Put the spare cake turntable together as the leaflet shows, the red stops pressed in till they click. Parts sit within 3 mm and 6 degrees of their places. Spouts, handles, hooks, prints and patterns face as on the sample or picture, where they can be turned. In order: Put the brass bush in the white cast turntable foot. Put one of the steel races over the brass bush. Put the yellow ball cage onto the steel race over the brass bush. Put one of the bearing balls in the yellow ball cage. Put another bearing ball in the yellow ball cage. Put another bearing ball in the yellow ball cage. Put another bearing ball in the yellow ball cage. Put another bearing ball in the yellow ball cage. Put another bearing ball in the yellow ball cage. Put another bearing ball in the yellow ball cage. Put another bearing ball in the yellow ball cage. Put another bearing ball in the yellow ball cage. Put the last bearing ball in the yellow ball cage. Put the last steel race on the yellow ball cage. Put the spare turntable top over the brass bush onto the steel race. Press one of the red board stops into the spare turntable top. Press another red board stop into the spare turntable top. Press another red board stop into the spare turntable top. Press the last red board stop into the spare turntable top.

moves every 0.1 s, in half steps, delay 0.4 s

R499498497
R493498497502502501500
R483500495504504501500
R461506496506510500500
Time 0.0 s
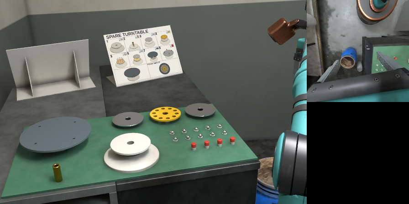C524 R616602502500600500407500464110

R438512495511516500500
R414518495516524502500
R396520494520530503500
R386522492521532505500
R380524495523534505500
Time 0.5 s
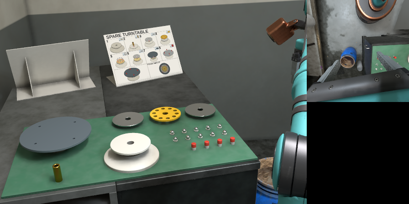C524 R611604502500600503405501468110

R387524495522532504500
R398522494520530503500
R419516496516522502500
R441510497512516503500
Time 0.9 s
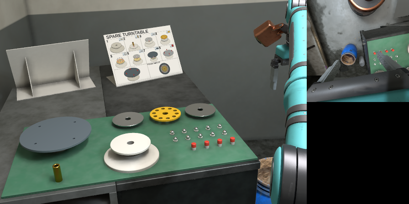C524 R593608501499599515401501487110

R466504497508508502500
hold
hold
R500498498
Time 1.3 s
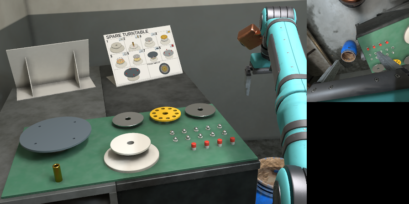C524 R578611501501597524400501501110

hold
hold
hold
hold
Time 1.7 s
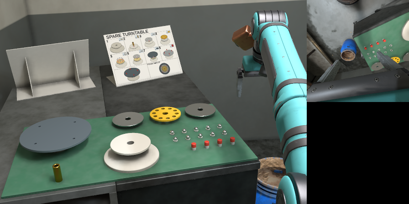C524 R575612501501597526400500503110

R501496496
hold
hold
R499496496
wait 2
R500498498 E498503
E489520
E473550
E454585
E439614
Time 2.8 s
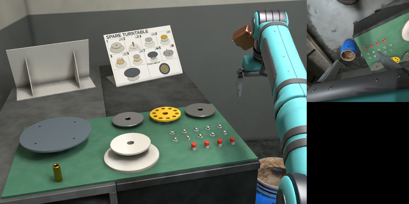C524 R575612500501597526400500503110

E431629
E431628
E441609
E459576
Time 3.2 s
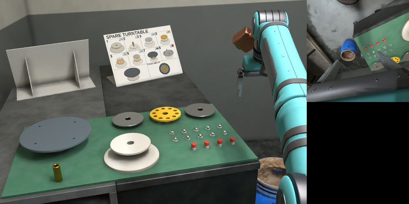C524 R575612500501597526400500503110

hold
hold
hold
hold
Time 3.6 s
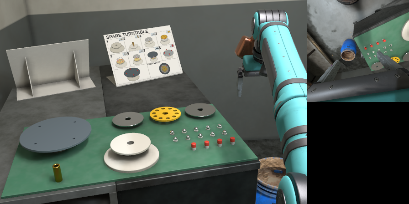C524 R575612500501597526400500503110

hold
hold
R498498498500502500460
R486500495500502500460
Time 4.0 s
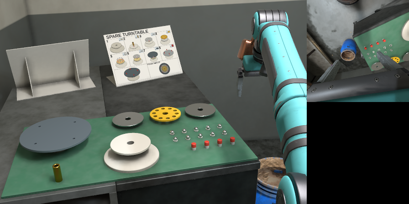C524 R575612500501597526400500503110

R470504495498500500460
R440510491498500500472
R412516490496500502500
R386522489496500502500
R372526487494500502500
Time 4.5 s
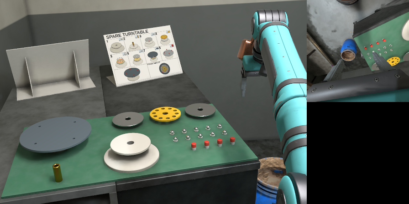C524 R574612500501597526400500504070

R364528487494500500500
R362528487494500502500
R362528488494500502500
R362528486494500502500
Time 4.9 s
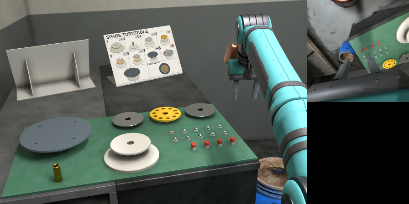C524 R556616499501597523400500504048

R362528487494500502500
R362528487494500502500
R362528487494500502500
R362528488494500502500
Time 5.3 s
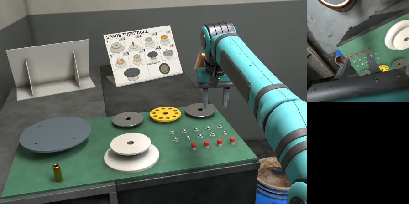C524 R533621497502598519400501504048

R362528488492500502500
R362528489
R362528487492500502500
R362528488
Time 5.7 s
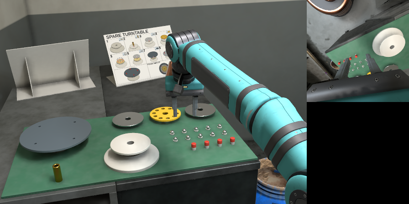C524 R512625495502599516400501504048

R364528488492498502500
R364530488494500502500
R364528488492500502500
R364528489494500502500
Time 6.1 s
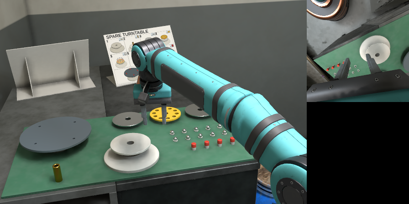C524 R488631494501599512400501504048

R364528487494500502500
R364528488494500502500
R364528488492500502500
R366528488492500502500
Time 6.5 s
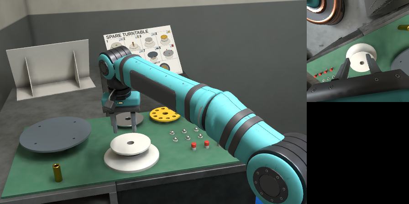C524 R461636492501600508400501504048

R368528489494500502500
R372530489494500502500
R384536489494500502500
R402542491
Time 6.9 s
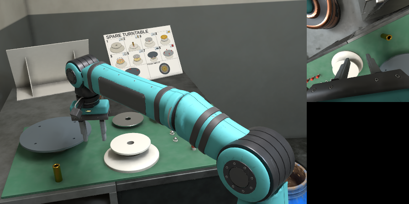C524 R440641490501600505400501504048

R438542494496500502500
R470536495
R494522498
hold
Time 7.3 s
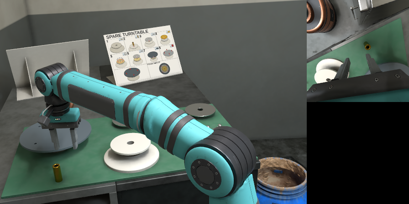C524 R416648488501600501400501504048

hold
hold
hold
hold
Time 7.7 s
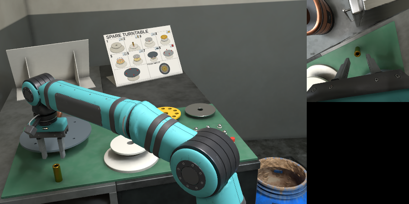C524 R412653488500600500400500504048

hold
R504496500
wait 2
R504508500
R504522498
R506540498
R506550498
R506550498
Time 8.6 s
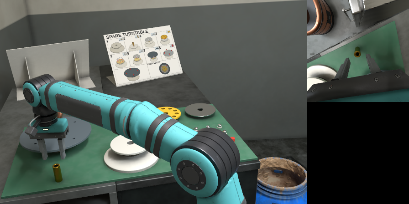C524 R412654488500600500400500504048

R504540500
R504522500
hold
hold
